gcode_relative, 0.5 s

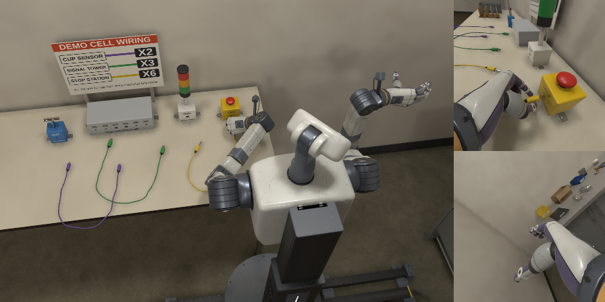R 377 -483 501, 76 -64 -14, -64 -77 4, 96, tips 15 -12 123, 21 106 124, 4 106 125, -13 107 122, -28 104 102. L 652 96 44, 64 0 -76, 1 -100 0, 7, tips 15 -31 124, 16 -61 126, 7 -45 63, -10 -43 55, -22 -42 51. Base. Camera -635 341 1647, 57 -10 -81, -15 -99 1

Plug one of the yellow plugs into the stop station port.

T2 G91 G1 X-0.9 Y-0.4 Z-0.5 A0.0 B-0.3 C-0.8 S11.8
T2 M100 (thumb) -0.1 0.9 0.0
T2 M100 (index) -0.9 -3.9 -0.1
T2 M100 (middle) -0.9 0.4 7.6
T2 M100 (ring) 0.2 3.1 9.9
T2 M100 (little) 0.6 1.4 7.0
